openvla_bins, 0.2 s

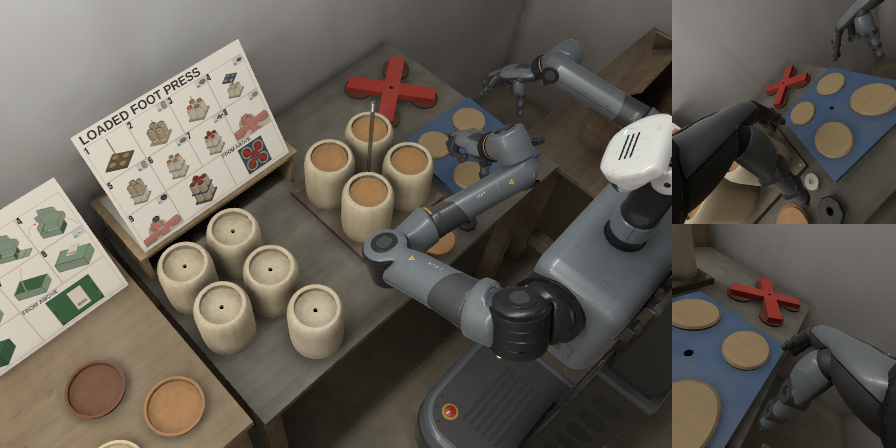R 452 -334 1782, -15 66 74, -73 -58 37, 96, tips 17 -13 122, 29 103 125, 6 107 124, -13 40 66. L 315 -145 1549, -3 54 84, 48 75 -46, 96, tips 17 13 122, 29 -106 123, 6 -107 125, -13 -40 67. Base. Camera 1399, 0 -53 -84

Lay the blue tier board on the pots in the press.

139 116 144 125 139 147 255 128 128 128 128 128 128 128 128 128 128 128 128 123 146 159 128 113 105 255 128 128 128 128 128 128 128 128 128 128 128 128 128 128 128
